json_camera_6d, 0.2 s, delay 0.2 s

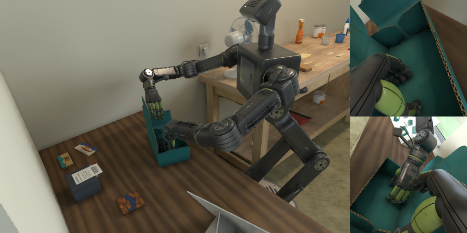R -83 -11 1292, 15 94 30, 25 26 -93, 88, tips 15 -5 124, 21 97 125, 4 100 125, -12 101 122, -28 98 106. L -29 174 1250, 10 86 50, 49 39 -78, 45, tips 15 -18 123, 21 -79 125, 5 -78 125, -12 -80 122, -27 -82 110. Base. Camera 778, -10 -87 -49
{"right": {"position": [-0.083, -0.011, 1.292], "rotation": [0.955, -0.219, 0.197, 0.252, 0.257, -0.933], "gripper": 0.088, "thumb": [0.015, -0.005, 0.124], "index": [0.021, 0.097, 0.125], "middle": [0.004, 0.100, 0.125], "ring": [-0.012, 0.101, 0.122], "little": [-0.028, 0.098, 0.106]}, "left": {"position": [-0.029, 0.174, 1.250], "rotation": [0.865, -0.323, 0.384, 0.492, 0.394, -0.776], "gripper": 0.045, "thumb": [0.015, -0.018, 0.123], "index": [0.021, -0.079, 0.125], "middle": [0.005, -0.078, 0.125], "ring": [-0.012, -0.080, 0.122], "little": [-0.027, -0.082, 0.110]}, "base": [0.000, 0.000, 0.000]}

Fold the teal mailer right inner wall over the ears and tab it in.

{"right": {"position": [-0.100, -0.051, 1.387], "rotation": [0.958, -0.218, 0.185, 0.230, 0.207, -0.951], "gripper": 0.058, "thumb": [0.015, 0.011, 0.124], "index": [0.021, 0.084, 0.125], "middle": [0.004, 0.081, 0.125], "ring": [-0.012, 0.082, 0.122], "little": [-0.028, 0.084, 0.109]}, "left": {"position": [-0.022, 0.193, 1.255], "rotation": [0.864, -0.325, 0.384, 0.489, 0.365, -0.792], "gripper": 0.050, "thumb": [0.016, -0.015, 0.124], "index": [0.021, -0.080, 0.126], "middle": [0.004, -0.078, 0.125], "ring": [-0.012, -0.081, 0.121], "little": [-0.027, -0.082, 0.110]}, "base": [0.000, 0.000, 0.000]}
